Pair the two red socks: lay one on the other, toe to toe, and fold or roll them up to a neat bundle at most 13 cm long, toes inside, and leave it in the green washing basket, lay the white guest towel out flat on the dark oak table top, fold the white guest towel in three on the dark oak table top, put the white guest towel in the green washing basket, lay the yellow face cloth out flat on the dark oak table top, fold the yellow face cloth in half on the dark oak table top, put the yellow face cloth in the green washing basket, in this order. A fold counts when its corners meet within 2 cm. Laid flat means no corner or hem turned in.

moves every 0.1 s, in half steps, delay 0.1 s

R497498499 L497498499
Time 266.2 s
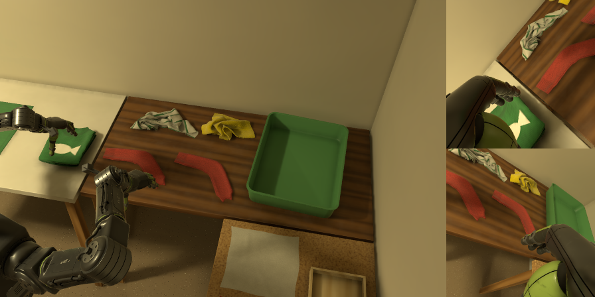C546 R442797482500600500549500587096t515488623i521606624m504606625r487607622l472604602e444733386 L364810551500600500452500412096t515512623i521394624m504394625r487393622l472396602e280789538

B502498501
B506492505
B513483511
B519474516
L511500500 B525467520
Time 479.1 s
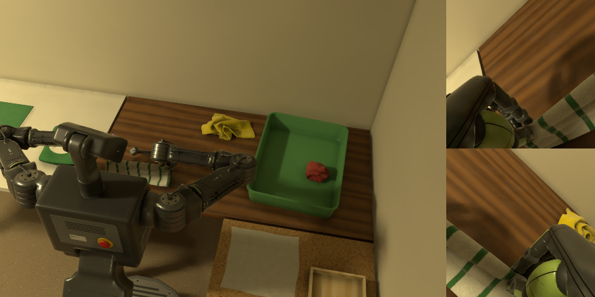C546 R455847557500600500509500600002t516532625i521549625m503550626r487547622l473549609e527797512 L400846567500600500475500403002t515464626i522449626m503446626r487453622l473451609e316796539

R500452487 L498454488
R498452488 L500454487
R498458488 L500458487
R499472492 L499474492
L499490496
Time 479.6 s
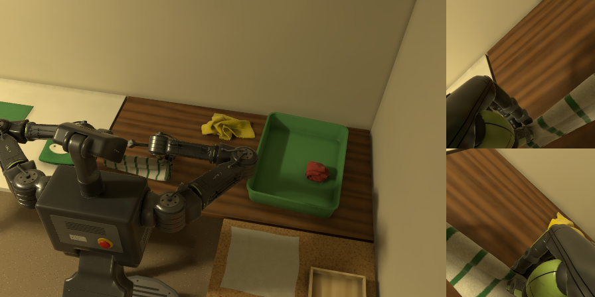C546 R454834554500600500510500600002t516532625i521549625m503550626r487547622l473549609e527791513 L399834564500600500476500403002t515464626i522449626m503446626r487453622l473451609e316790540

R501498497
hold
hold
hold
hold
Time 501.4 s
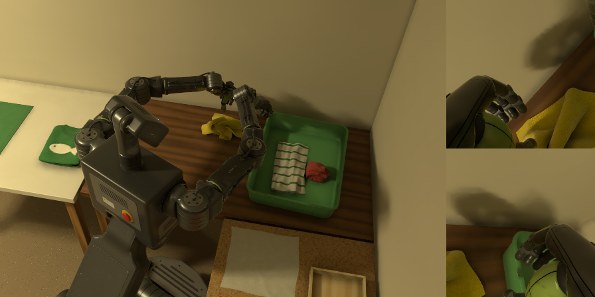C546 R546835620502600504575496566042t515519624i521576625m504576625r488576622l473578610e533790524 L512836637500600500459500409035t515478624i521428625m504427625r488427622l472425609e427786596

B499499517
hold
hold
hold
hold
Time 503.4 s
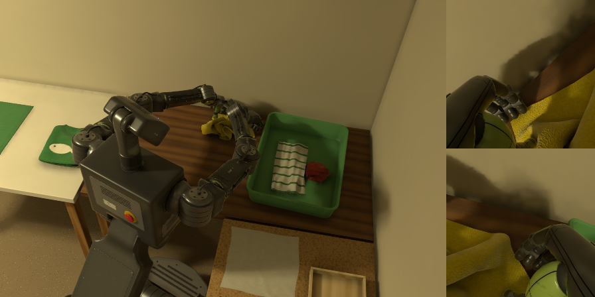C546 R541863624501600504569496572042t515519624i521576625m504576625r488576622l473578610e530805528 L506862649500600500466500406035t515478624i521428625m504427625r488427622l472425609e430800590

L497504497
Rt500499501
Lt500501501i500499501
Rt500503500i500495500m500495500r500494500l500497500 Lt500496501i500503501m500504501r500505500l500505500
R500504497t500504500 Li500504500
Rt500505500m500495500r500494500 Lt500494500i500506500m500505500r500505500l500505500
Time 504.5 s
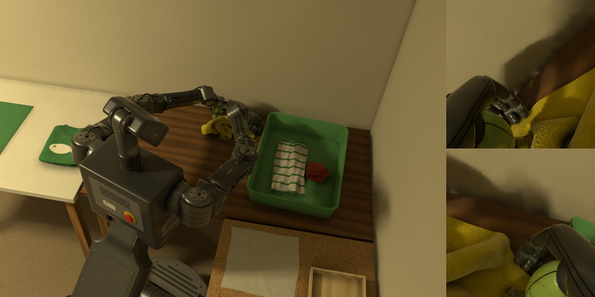C546 R541863624501600504569497572029t515523625i521567625m504566625r488565622l473573610e529805528 L506863649500600500466500406019t515471625i521437626m504436625r488436622l473435609e431801589

Rt500506500i500495500m500495500r500494500l500495500 Lt500492499i500507499m500505500r500505500l500505500
Rt500506500i500495500m500495500r500494500l500495500 Lt500492499i500507499m500505500r500505500l500505500
Rt500506500i500495500m500495500r500494500l500494500 Li500507499m500506499r500505500l500505500
Rt500507500i500495500m500495500r500494500l500494499 Lt501498499m500506499r500505500l500506500
Rt500507499i500495500m500495500r500494499l500494499 Li500507500m500506500r500505500l500506500
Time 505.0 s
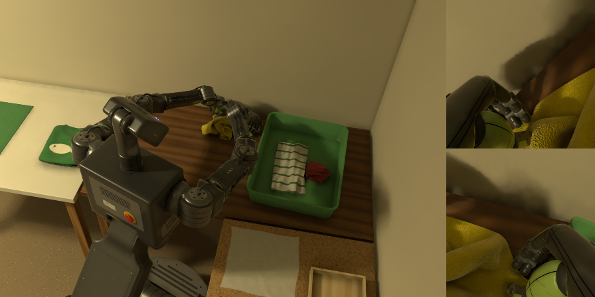C546 R541863624501600504569497572016t515529625i521560625m504560625r487557622l473566610e529805528 L506862650500600500466500406009t514467625i521443626m504442626r488443622l472442609e431801589

Rt500507499i500494500m500495500r500494499l500494500 Li500502499m500505500r500506500l500506500
Rt500507500i500494500m500495500r500495500 Lm500505500r500506500
Rt500506500i500493500m500494500l500495500 Lm500506499
Rt500501499i500493498m500494499l500494500 Lt501494499i499505499m500501499
Rt500506499i500495499m500497499l500493500 Lt501490497i499507498m500501498l500501500
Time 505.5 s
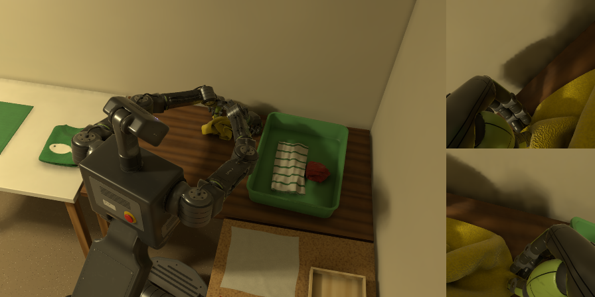C546 R541863624501600504569496572005t515534625i521554626m504554626r487548622l472558609e529805528 L506863650500600500466500406005t514467625i521445626m504449626r488452622l472450610e431801589

Rt500512497i500494498m500496498l500494500
Rt501516496i499495498 Lt502490497i500506498
hold
Ri499494498
hold
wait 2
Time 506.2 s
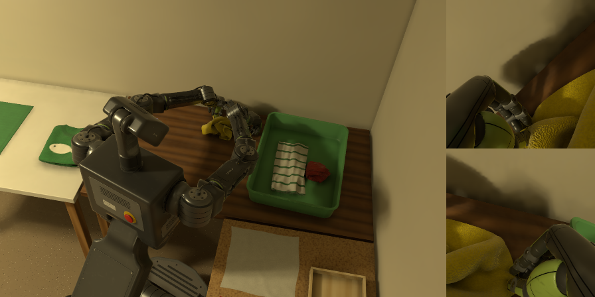C546 R541863624501600504569496572003t515534626i521551626m503553627r487547622l472549609e529805528 L506863650500600500466500406003t514466624i521447626m504449625r488453622l472451609e431801589

hold
hold
hold
hold
hold
Rt501514496
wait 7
L497504497
hold
R500504497
hold
hold
R498482491t501518495i499492497m501494497e513486497 L496480493t502487496i499507497m500503499e493484507
R498460486t502521493i499490496 L497458487t502484495i499509497m500504499
R500444484 L497444487
R497440484t502522493m500493497 L497442484
R497440484 L495440486t503484495
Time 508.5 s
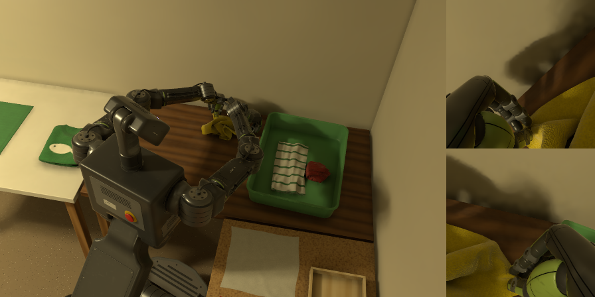C546 R541858623501600504569496572003t515534626i521551626m504553627r487547622l472549609e534801526 L506858648500600500466500406001t514465624i521449625m504449625r488453622l472451609e428797591

R498446486 L497446487i499508497
R498468491 L498468491
L499488496
R499498499i499490496
Lm501505498
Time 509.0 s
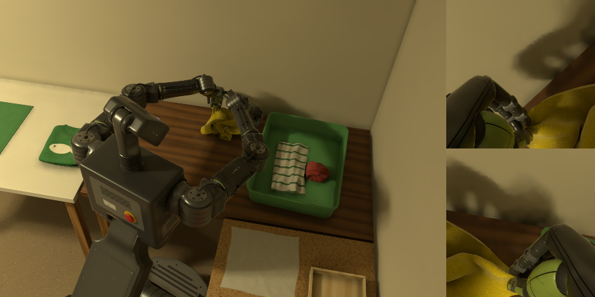C546 R540846620501600504569496572002t515534626i521550626m503552627r487547622l472549609e537797524 L505846646500600500467500406001t514465624i521449625m504449625r488453622l472451609e425792593

hold
hold
hold
L497498497
hold
hold
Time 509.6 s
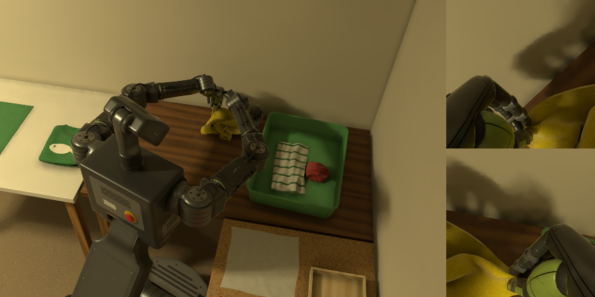C546 R540846620501600504569496572002t515534626i521550626m503553627r487547622l472549609e537797524 L505846646500600500466500406001t514465624i521449625m505449625r488453622l472451609e425792593

hold
R486464475500488500500 L479464476500506500500
R473430454499474499500e550470463 L459430454500514500500e431464521
R469414444499470499500e552460459 L449412446500516500500e421454522
R467414444497468500500 L450416443500516500500
R468416446497468500500 L451418447500516500500t502483495
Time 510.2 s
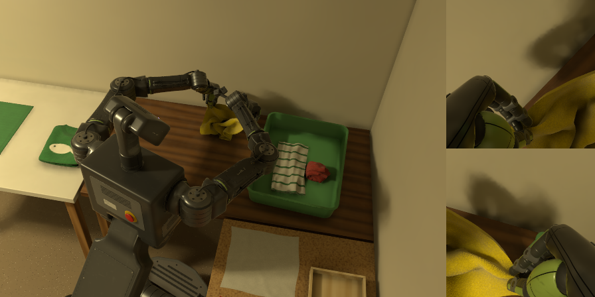C546 R536835613501600504557496582002t515534626i521550626m503552627r487547622l472549609e546792518 L498834638500600500459500409001t514465625i521449625m505449625r488453622l472451609e413786597

R469418447497468500500 L452420449499516501500
R469418447496468501500 L452418446499516501500e443458499
R468418446496468501500 L452418446499514501500i499509497
R467424444497472500500 L451426445499512501500
R465432443497474500500 L451434442496512501500t502483494
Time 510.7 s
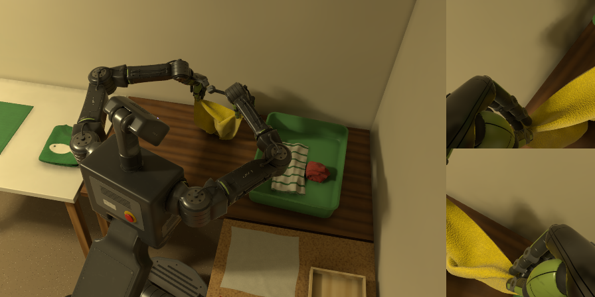C546 R527814599500600502531498595002t516534626i521550626m503552627r487547622l472549609e554783509 L485813625500600501447501415001t515465625i521448626m505449626r488453622l472451609e395776598

R463446440497478500500 L449444439496510501500i499509496
R461462438497484500500e513482478 L449458439497508503500
R459476435499490501500e514482474 L447474434497504503500
R455486433499492501500 L448484432496500504500
R452494430 L446494430
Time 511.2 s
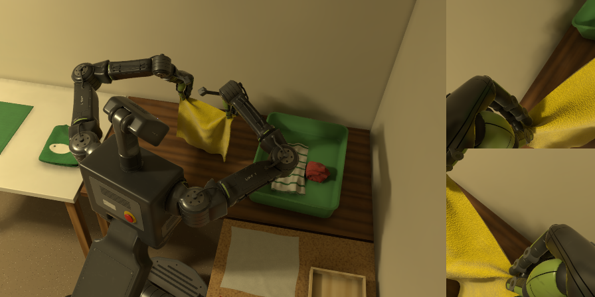C546 R516801584500600501513499599002t517534626i521550626m503552627r487547622l472549609e558777502 L471801608499600499440499420001t515464625i522448626m505449626r488453622l472451609e382771596

R452498430499498501500 L446498430496498504500e462488488
R452500430500498500500 L446500430494498505500
R452502430500498500500 L445498429494498505500
R453502432499498501500 L445500429496498504500
R453500432499498501500 L446500430494498505500
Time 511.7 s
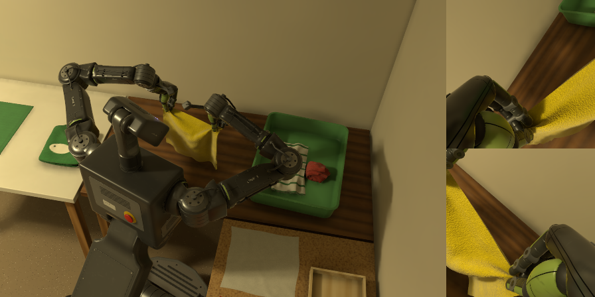C546 R504801567501600501511499599002t517534626i521550626m503552627r487547622l472549609e560776498 L458801592496600496442495419001t515464625i522449626m505449626r488453622l472451609e372769593

R456502435499496501500 L452500433493498507500
R463504440 L458502441491498508500
R468506446 L466504447489500512500
R473508452e496482501 L475506453488500513500
R479508458e496484501 L480508459485500513500
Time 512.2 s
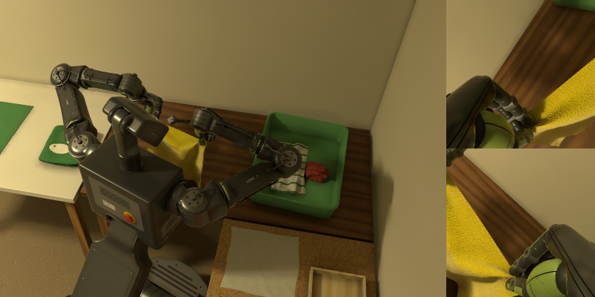C546 R491802549500600500509500600002t517534626i521550626m503552627r487547622l472549609e559773498 L444802573490599489444485419001t515465625i522449626m505449626r488453622l472451609e367768591

R483508462 L483508462485500513500
R489504475 L490504477490500509500
Lm500506498
R500498497 L500498497
hold
